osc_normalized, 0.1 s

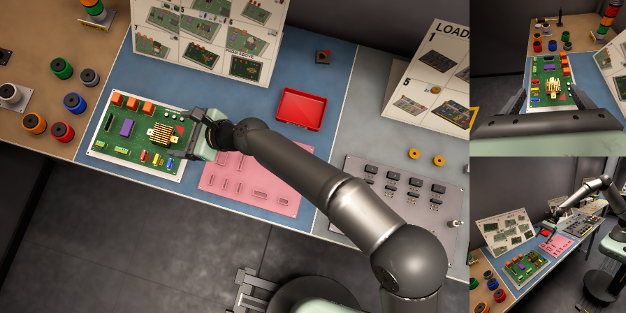R 400 613 167, -1 78 -63, 100 2 1, 90. Base. Camera 174 403 1048, 23 7 -97, 31 -95 0

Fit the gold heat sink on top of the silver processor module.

[0.000, -0.001, -0.002, 0.000, 0.000, 0.000, -0.63, 0.000, 0.000, 0.000]
